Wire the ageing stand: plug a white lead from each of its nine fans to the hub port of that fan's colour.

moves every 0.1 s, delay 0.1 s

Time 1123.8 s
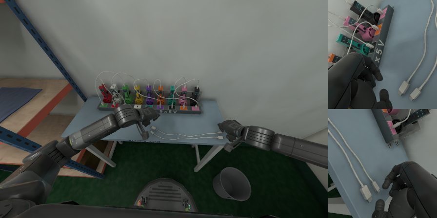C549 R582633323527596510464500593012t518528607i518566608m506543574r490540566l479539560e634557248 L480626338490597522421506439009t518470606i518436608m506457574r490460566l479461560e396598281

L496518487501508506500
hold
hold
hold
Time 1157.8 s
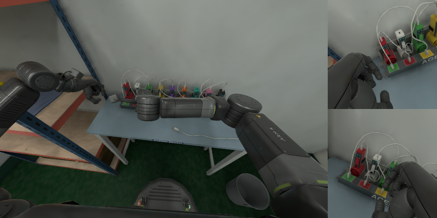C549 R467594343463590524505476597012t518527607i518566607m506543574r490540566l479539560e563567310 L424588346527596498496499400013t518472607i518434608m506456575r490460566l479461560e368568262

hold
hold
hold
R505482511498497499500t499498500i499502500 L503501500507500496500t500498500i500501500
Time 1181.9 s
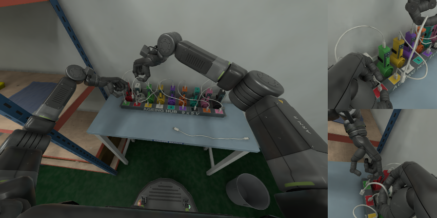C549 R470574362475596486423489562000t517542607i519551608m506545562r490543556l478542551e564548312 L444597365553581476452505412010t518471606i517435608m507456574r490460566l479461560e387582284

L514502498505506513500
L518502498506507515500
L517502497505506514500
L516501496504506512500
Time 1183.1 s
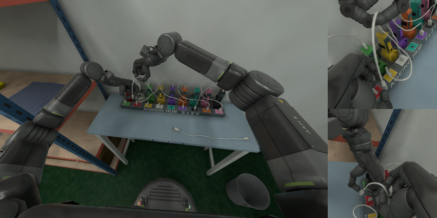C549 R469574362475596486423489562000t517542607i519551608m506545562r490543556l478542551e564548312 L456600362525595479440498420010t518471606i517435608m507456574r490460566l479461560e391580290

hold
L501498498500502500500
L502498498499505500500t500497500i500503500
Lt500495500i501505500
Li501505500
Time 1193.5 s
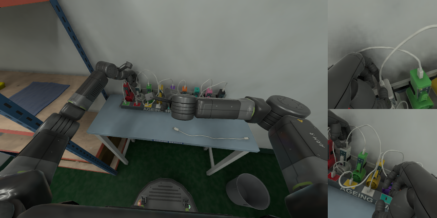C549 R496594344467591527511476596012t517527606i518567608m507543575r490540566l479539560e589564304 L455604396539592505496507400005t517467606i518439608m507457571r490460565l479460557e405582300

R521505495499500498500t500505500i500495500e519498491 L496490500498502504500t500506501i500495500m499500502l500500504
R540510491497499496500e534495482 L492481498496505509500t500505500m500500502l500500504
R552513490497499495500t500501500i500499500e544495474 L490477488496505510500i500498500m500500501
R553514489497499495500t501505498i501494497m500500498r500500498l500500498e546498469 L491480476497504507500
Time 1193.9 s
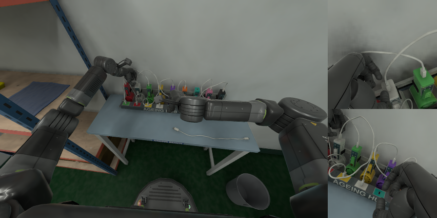C549 R507596342470592524509478597006t517532606i518562608m507543575r490540566l479539560e596563300 L453600396532595500491503400013t517473607i518434608m506457573r490460566l479461561e405578302

R552514488497499495500t500501500i500499500m500501500r499500500l500499500e542497466 L491483464499504505500l501500501
R551514488497498494500t501502499i501495499m500500499r500500499l500500499e541495463 L493485456501504504500t500497500i500503500l501500499
R552514489497498494500t500499501i500502501m500500501r500500501l500500501e538493460 L496487450503505503500t500497499i500502499l500500498
R553514489496499494500e536493458 L499488447504507502500t501493497i501506497m500500498r500500498
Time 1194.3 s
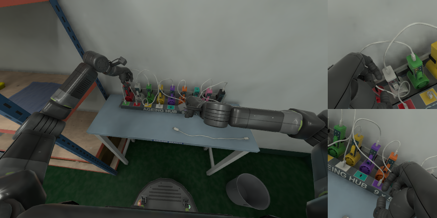C549 R528603338477595520506481598003t518534605i518559607m507543574r490540566l479539559e613561287 L449593381525597499486502401012t517472607i518435608m506457574r490460566l479461561e396576297

R553514489496499494500e532491457 L502489445506509502500t500500499i500501500m500499500r500499500
R553515489497499494500 L506491444507511502500t500497499i500505499m500500499r500500499l500500498
R551513490497499495500 L512495449508512503500t500502502i500499502m500500502r500500501l501500500
R551514489497499495500 L519502455509512503500t500499500i500502500m500500501l501500499
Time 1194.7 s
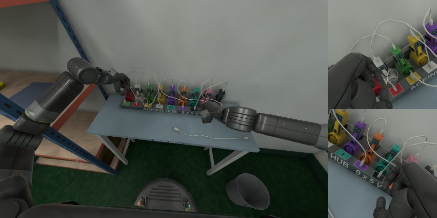C549 R549609334484598515503485599004t518533606i518561607m507543574r490540566l479539560e626558269 L450590360521598505474511404007t518469605i518438607m506457573r490460565l478461559e384577285

R552514490497499494500 L526509464509513503500t500501501i500498501l500500501
R552514490497499494500 L532515472509513503500
R551514491497499494500 L538522480510512503500
R551514490497498495500 L544528486509512503500
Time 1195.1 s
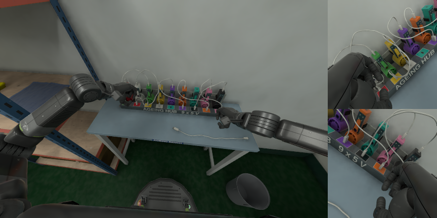C549 R571615330492599511501489599004t518533606i518561607m507543574r490540566l479539560e634555252 L461594348518597515457521412008t518469606i518437608m506457574r490460566l478461560e380579278

R552514490497498494500 L548531489507510504500
R553514490497499494500 L549532491504507505500
R551515490497499494500 L548532491501503506500e539526520
R549515490496499495500 L546532492498499508500e544523523
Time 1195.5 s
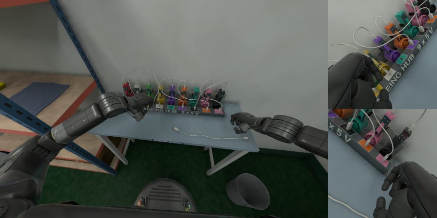C549 R592621326499600507498493600004t518533606i518561607m507543574r490540566l479539560e636552237 L480607343514597521445525420008t518469606i518437608m506457574r490460566l478461560e389590282

R546516491497499495500 L546531492495496509500
R543517492497499494500 L546531492493494509500
R537521492497499494500 L546531492492493509500
R529522494497499495500 L543531492492494508500
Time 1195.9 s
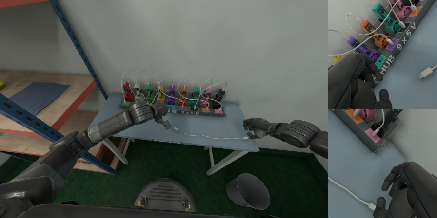C549 R611628322507600502496498600004t518533606i518561607m507543574r490540566l479539560e636549230 L498620340501599514447512416008t518469606i518437608m506457574r490460566l478461560e409599291

R516515496 L537530493493496507500
L531529494495498506500
R499499500500500499500 L518518496
hold
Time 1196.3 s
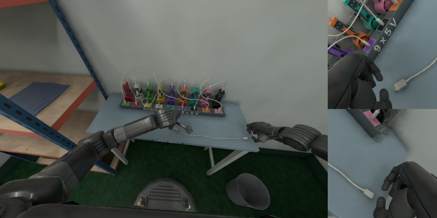C549 R617633320510600500495500600004t518533606i518561607m507543574r490540566l479539560e636550230 L512632337491599505451500413008t518469606i518437608m506457574r490460566l478461560e429604295

hold
R499498500 L498499500
hold
hold
hold
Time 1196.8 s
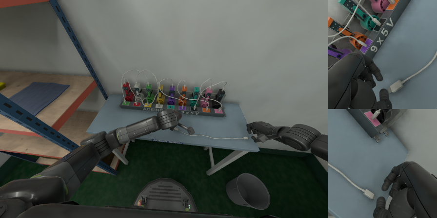C549 R617633320510599500495500600004t518533606i518561607m507543574r490540566l479539560e636550230 L513633337491599505451500413008t518469606i518437608m506457574r490460566l478461560e431604295

R498499500 L498500501
L497500501
hold
hold
hold
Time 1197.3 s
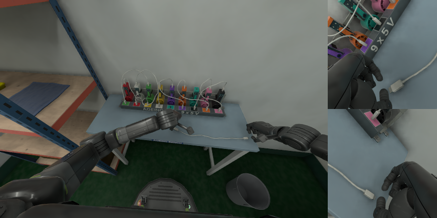C549 R616633321510599500495500600004t518533606i518561607m507543574r490540566l479539560e636550230 L513633337491599505451500413008t518469606i518437608m506457574r490460566l478461560e430604295

R493510499500499500500 L504510496500499500500
R488520499 L509521493
R490523499 L508524494500499500500e507507494
R495517500501500500500 L503518497
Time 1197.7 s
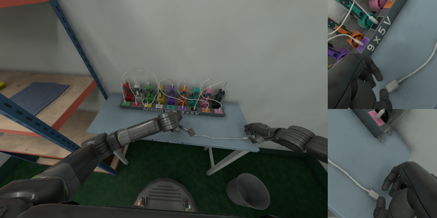C549 R614637320510599500494501600004t518533606i518561607m507543574r490540566l479539560e636551232 L514637336491599505452500412008t518469606i518437608m506457574r490460566l478461560e432606293

R498509500 L500510500
R498503500 L499505499500500500500
hold
Ri499501501 Li499499501
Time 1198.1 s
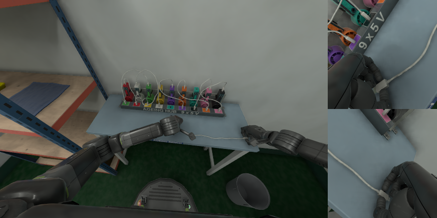C549 R613642321510599501494499600004t518533606i518561607m507543574r490540566l479539560e636552234 L516642336491599505452500412008t518469606i518437607m506457574r490460566l478461560e432607292

Rt500502500i500499501 Lt500497500i500502501
Rt500505500i500496501 Lt500495500i500504501
R500501499
Ri500496501 Lt500499500i500502501
R500502498t500501498i500498499r500500499 Lt501496497i501505497m500500499r500500499l501500499
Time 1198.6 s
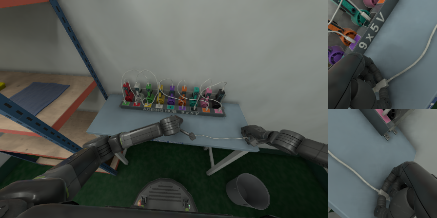C549 R613642321510599502494499600000t517536606i518559607m507543574r490540566l479539560e636552234 L516642335491599505453501412004t517466607i518439608m506457574r490460566l478461560e432607292

Rt502508494i502492495m500500497r500500497l500500498 Lt501489493i502511494m500500497r500500497l501500497
Rt502515490i503486491 Lt502483490i503516490
Rt502516490i503485491m500500497r500500497l501500497 Li503515491m500500497r500500497
R499500498t502517491m500500497r500500497 L499500499t502483491i503516491m500500497r500500497l501500497
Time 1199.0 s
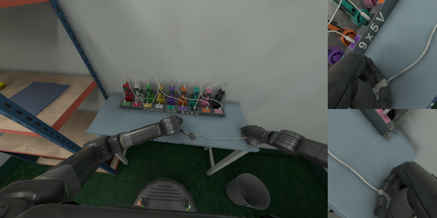C549 R613642321510599502494499600000t518536605i519559606m507543572r490540564l478539558e636552234 L516642335491599505453501412003t518466606i519439607m506457572r490460564l479461558e432607292

R499496499i503484491m500500497r500500497l501501498 L499496499m500500497
R499490500499499499500m500500497r500500497l501500498 L499490500i501517491m500500497r500500497
R498481502500498499500t502516490m500500497r500500497l500500498 L499481501500502501500t502483490m500500497r500500497l500500498
R496476503500496499500 L500476500501504501500
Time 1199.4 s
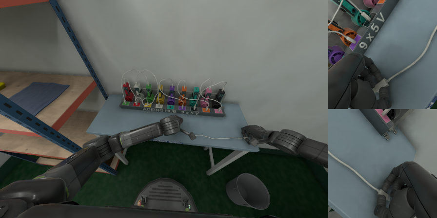C549 R613640320511599501493500600000t518536606i518559607m507543568r490540560l479540555e636551233 L515639335491599505452500412003t518466606i519440608m506457568r490460560l479461555e432606293

R493479506500493497500t502517489m500500497r500501497l500500498 L501479501502508502500m500500497r500499497l500500498
R491486508500490496500 L501486501502511503500
R492492507501492497500m500500497l500501498 L501493502501508503500
R496496503 L500497501i501516489m500499498r499499499l500499499
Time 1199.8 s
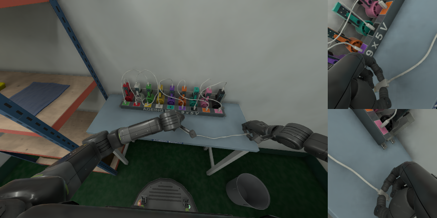C549 R611633323514599502485500599000t518536606i518559607m507543565r490541558l479540553e636551233 L516633336489599508444500417003t518466606i521440608m506456565r490460557l479461553e432604296

Rm500501498r499501499
hold
Rm500502499r499501499l500501499 Lm500499499r500498499l500499499
hold
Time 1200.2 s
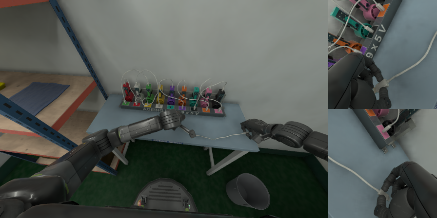C549 R610632324515599503482499598000t518536606i518559607m507544563r490541557l478541552e636551233 L516632336487599509442500419004t518466607i519440608m506456563r490459557l478460552e432603297

R499501500500500499500 L499502500501501500500
R499512500501498494500r500502499 L499512500504503504500
R498523500501497490500 L499523499506505508500
R498524500501497490500 L500524499506505508500
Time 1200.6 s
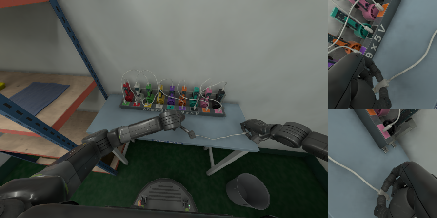C549 R611634324518598504481500598001t518536606i518559607m507545562r490542556l478542551e636552234 L516634336486598511440500420004t518466607i519440608m506455562r490457556l478459551e432603296

R499517500502497491500t501513492i502488493 L500518499506503506500t502486492i502513492
R499509499503498488500t500505498i501495498r500499500e499503510 L500509499508502508500t501495498i501505498e508499502
R498503499503499484500t500499500i500501500 L500503498510501512500t500501500i501500500e515496505
R498502499504500481500t500498500 L500501498512500515500t499502500i500499500
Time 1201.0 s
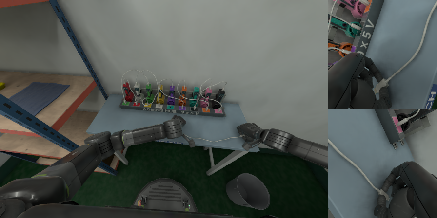C549 R611641324531595507477500597001t518536606i518559607m507546562r490543555l478542551e635554239 L516641336476595521436501423004t518466606i518440608m506455562r490457556l478459551e434604296

R498502499504500481500t500498500i499502500 L501502499512500516500t500503501i500498500
R499502499504500481500 L501502499512500516500t500502501
R499502500504500480500i500502501 L500502499513500516500t500502501i500498501
R499502500504500480500t501498501 L500502499513499515500i500498501
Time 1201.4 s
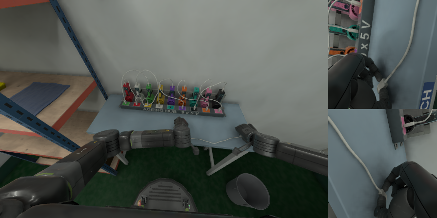C549 R611641324554583513477500597003t517535605i518560606m507546562r490542556l478542551e635558244 L516641337457583536436500423007t517468606i518439607m506455562r490457556l478459551e442603298

R499502500504500481500 L500502499512499514500t501502501
R499502500502501488500t501498502i499502502 L499501500507500510500i500498501
hold
Li499498501
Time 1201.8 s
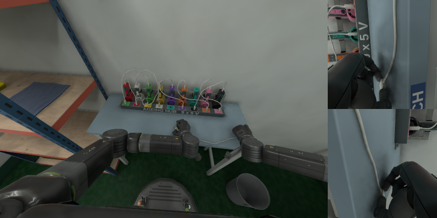C549 R612640325572567517477500597004t517534605i518560606m507546562r490542556l478542551e633563251 L516640337443567548436501423008t517469606i519438607m506455562r490457556l478459551e449602298

R501502499t501501502i500499502m499498512r500498510l501497509 Lt500498501i499502501m500502512r500503510l501502509
Rt500504501i500496501 Lt500496500i500504500
Li500505500
Rt500499500 Lt500499500i500501500l500500502
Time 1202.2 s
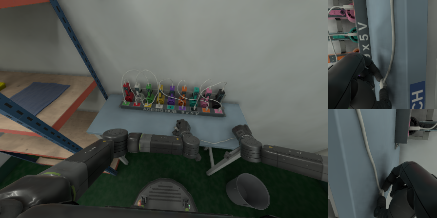C549 R612640325572567517477500597002t517535606i518560608m506543571r490540563l479539558e633563251 L516640337443567548436500423005t517467607i518438608m506457571r490460563l479461557e449602298

R501503499499500499500t501504497i501494497m500500499l500501499 Lt501495497i501507496m500499499r500499500l500500499
Rt502512493i502488493m500500497r500500497l501500497 Lt502488493i503513492m500500497r500500497l500500497
Rt503518489i504484489 Lt503483490i504517489l501500497
R500502498499500500500m500500497l501501497 Lt502484491m500500497r500500497
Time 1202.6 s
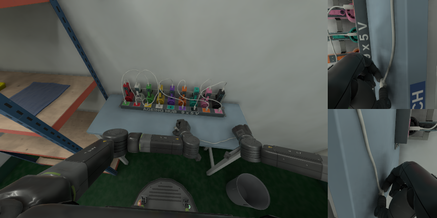C549 R612640325573566517477500597000t517536606i518558607m506543573r490540565l479539559e632563251 L516640337443567548436500423003t518466606i518439608m506456573r490460565l479461559e449602298

R500501498499500501500i504483490m500500497r500500497l501501497 L499500500499499499500t502483491i503518490m500500497r500500497l501499497
R500496498498500504500m500500497 L498494501497499496500m500500497
R500490499498500508500m500500497r500500497l500500498 L496486502494499491500i504518489m500500497r500500497e489495505
R498484501498501512500t502516491i503485491m500500497r500501497l500500498 L495475504493497487500t501485492i503516490m500500497r500499497l500500498
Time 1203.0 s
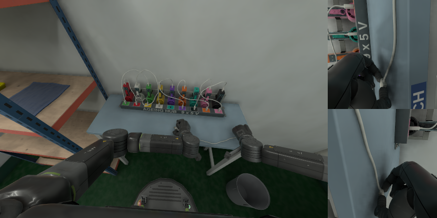C549 R611640324571568517477500597000t517536606i518558608m506543569r490540561l479540555e633562250 L516640337444569546436500423003t518466606i518440608m506457569r490460561l479460555e448602298

R494481502499502514500t501511494i502489494m500500497l500500498 L495468504493495485500t500489494i502512493m500500497l500500498
R491479502499503516500t501508496i502492496m500500497r500501497l500501498 L495464505493494484500t500493496i501509495m500500497r500499497l500500498
R490478503500504517500m500500497l500501498 L495463506493493483500m500500497l500499498
R488478504500504517500m500501498r500501498 L496467509494492482500m500499498
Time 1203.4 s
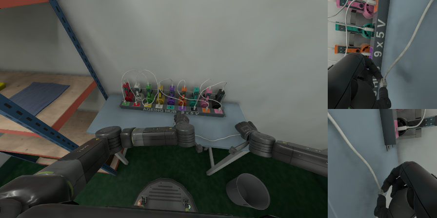C549 R609634325558580514480498598000t518536606i518558608m506543565r490541558l479540553e634557244 L515629338457582536441505419003t518466606i518440609m506457565r490459558l479460553e443600300

R487479504500504517500l500501499 L496473510494492483500i502508495r499499499
R484480505500503517500 L495481512494492483500
R480481506501503518500m500501499r499501499 L495487514494492483500e491501499
R476483508501504518500 L494494516494492483500m500499499r500498499l500499499
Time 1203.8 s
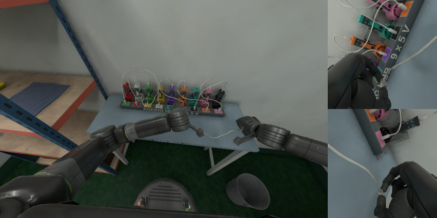C549 R604626326538592511486494599000t518536606i519558608m506544563r490542556l478541551e635554240 L514618341475594525452510413004t517466606i518440608m506456563r490458556l478459551e439600300

R472485509500504517500 L494499518494492483500
R467487511500504517500 L494503519494492482500
R463488512500504517500 L494504521494492482500
R460489513500504518500 L495505522494493483500
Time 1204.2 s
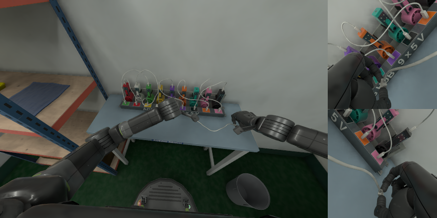C549 R592621330515598510493491599001t518536606i519558608m506545562r490542556l478541551e635553242 L513618348496599515465512407004t517466606i519440608m506455562r490457556l478458551e435602298

R458489514500504518500e495503523 L498505523495493485500
R457490514500504517500 L500505525496494486500
R457490514501504517500 L502505526496494487500
R456491514501503517500 L502505526496495488500
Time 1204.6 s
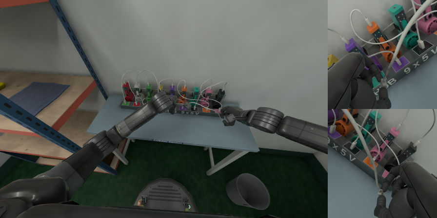C549 R575617335491599510501490599001t518536606i519558608m506545562r490542556l478541551e633555251 L513620357517598507477511403004t517466606i519440608m506455562r490457556l478458550e434605295

R457491514501503517500 L501505524497496489500t501492496i501509495
R456490514500504518500 L499505522498497489500t501491496i501510495
R459490513500504517500 L497505519498498488500i501509495
R473493508500502511500e493504515 L493505513498499487500
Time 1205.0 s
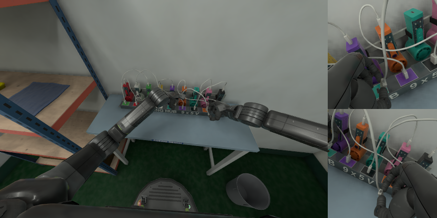C549 R556613341468594512509491599001t518536606i519558608m506545562r490542556l478541551e630559261 L514622367532595504485509402004t518466606i518440608m506455562r490457556l478458550e436605295

R489497502 L490505508498499487500
L487504504499499486500
L488504502499500487500
L491502501499500491500
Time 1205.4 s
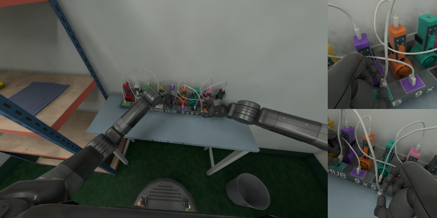C549 R549611343459590512511492599001t518536606i519558608m506545562r490542556l478541551e628560264 L512624371548587502488509401004t518466606i518440608m506455562r490457556l478458550e433607292

hold
hold
Li502510495
R499499499 Li502509495
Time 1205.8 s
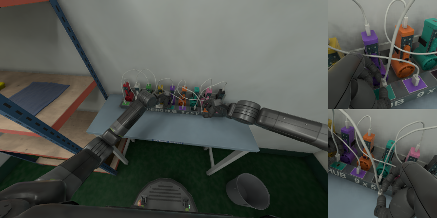C549 R550611344459590512511492599001t518536606i519558608m506545562r490542556l478541551e628560264 L510625372555583501488509401004t518466606i518440608m506455562r490457556l478458550e430609290

hold
L499499499
R498499499
L499499498
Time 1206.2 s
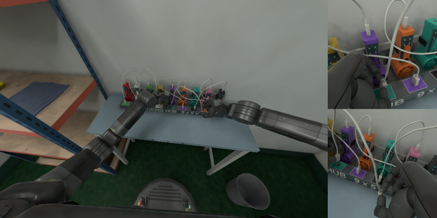C549 R550611343459590512511492599001t518536606i519558608m506545562r490542556l478541551e628560264 L510625372555584501488509401004t518466606i518440608m506455562r490457556l478458550e430609290

hold
L499499499
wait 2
L499502499501499499500
L499504499502497498500
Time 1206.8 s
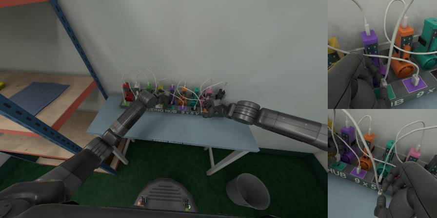C549 R549611343459590512511492599001t518536606i519558608m506545562r490542556l478541551e628560264 L510625372555584501488509401004t518466606i518440608m506455562r490457556l478458550e430609290

L499506498502496498500e499505493
L499506499502496498500
L498506499
L499505499
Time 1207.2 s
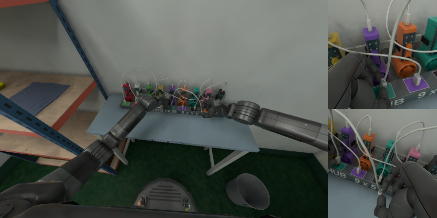C549 R549612343459590512511492599001t518536606i519558608m506545562r490542556l478541551e628560265 L510628372557582506493512401004t518466606i518440608m506455562r490457556l478458550e430611288

R499499499 L500503498
L500502497
Li502510495
L499501497500499501500t501489495i502512494
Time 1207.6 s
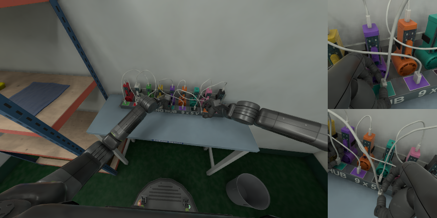C549 R549612343459590512511492599001t518536606i519558608m506545562r490542556l478541551e628560264 L510629372556582506494512401004t517466606i519440608m506455562r490457556l478458550e430611287

Rt502508496r500501500 L498502498500499504500t501487493i502514492
L497504500501499508500t502485493i502515491
L495506500501499509500t502483491i503517489
L495507500501499508500t502482490i504518488
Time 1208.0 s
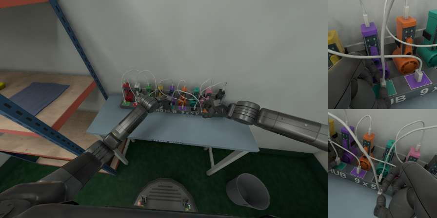C549 R549612343459590512511492599001t519536606i519558608m506545562r490543556l478542551e628560264 L510629372550586508494513401004t518466606i518440608m506455562r490457556l478458550e431611287

L496507500500499505500
hold
hold
hold
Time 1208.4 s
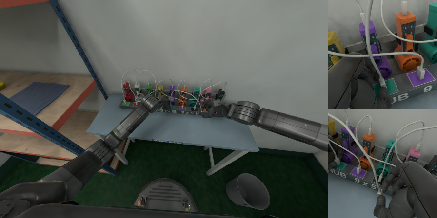C549 R549612344459590512511492599001t519536606i519558608m506545562r490543556l478542551e628560265 L509630372546589509494513401004t518466606i518440608m506455562r490457556l478458550e432611288

L498502499500500500500t501485492i503515491
L499499499t500494497i501506497
Lt500501500i501500500
L499499499500500499500i500499500
Lt500502500i500498500
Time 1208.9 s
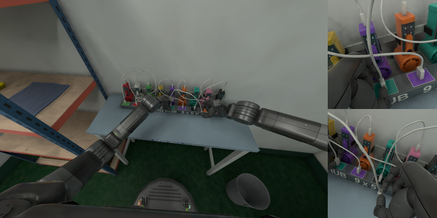C549 R549612343459590512511492599001t519536606i519558608m506545562r490543556l478542551e628560264 L509630372546589509494513401004t518466606i518440608m506455562r490457556l478458550e432611288

L499498499t500503501i499497500
L500494500498501500500t500503501
L500488500495503500500t500502500
L501485500493504499500i500499500m500501504r500502504l500502503
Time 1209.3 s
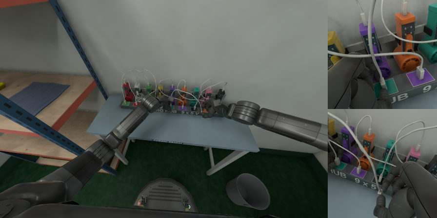C549 R549612343459590512511492599001t519536606i519558608m506545562r490543556l478542551e628560264 L509630372546588508493512401009t518469606i518437608m506455562r490457556l478458550e432610288

L501486500493504499500m500502507r500501503l500501503
L501489500r500501503
Li500498500r500500502l501500502
hold
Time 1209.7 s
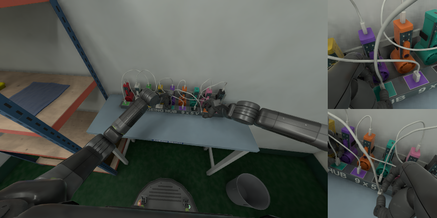C549 R549612343459590512511492599001t519536606i519558608m506545562r490543556l478542551e628560265 L510625371547588498489504401008t518470606i518438608m506457568r490458559l478459553e432607293

Lt499498501i500503500m500500505r500502507l501502506
Lt500496501i501505500
Lt500496500
Lt500496500
